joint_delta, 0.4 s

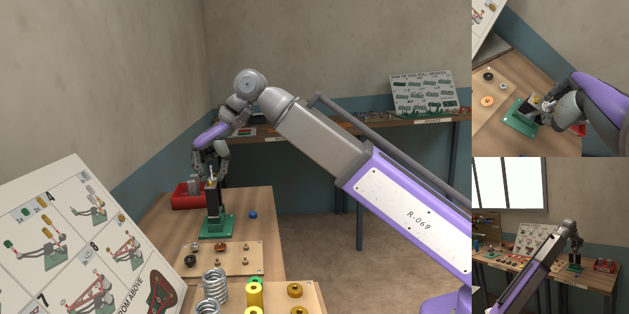R joints 37 129 148 12 -93 -15, 553 -311 956, 0 0 -100, 96 -29 0, 21, tips 13 28 122, 24 65 122, 6 63 123, -8 29 65, -17 31 56. Torso joints 263. Base. Camera 632 365 1181, -20 -94 -26, -97 23 -9

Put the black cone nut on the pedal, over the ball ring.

R500502502500498500510t502496500i500505500m500508500r500501507l499500508 B500500500
